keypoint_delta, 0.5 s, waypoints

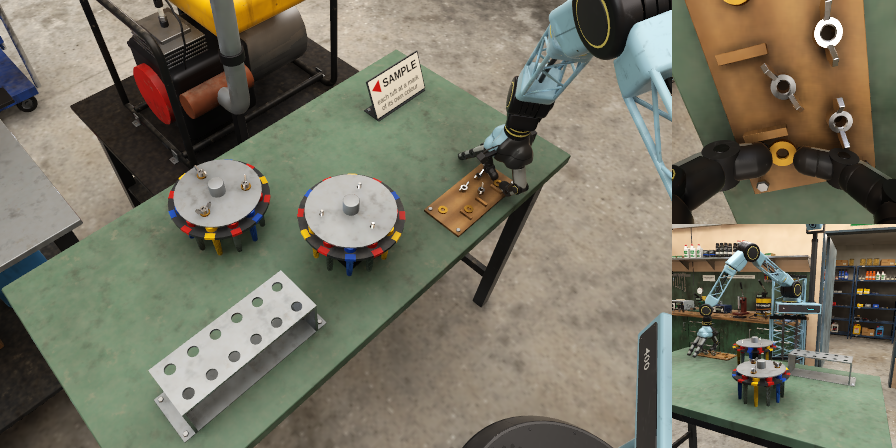R 413 1023 886, 0 100 0, -45 0 89, 15, tips 0 -21 158, 30 116 164, 0 17 160, -30 116 164. Base. Camera 1036, 0 80 59, 100 0 0

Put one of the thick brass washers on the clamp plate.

R495461498493500513507500487t500502499i500497502m500497499r500492506 B500500500
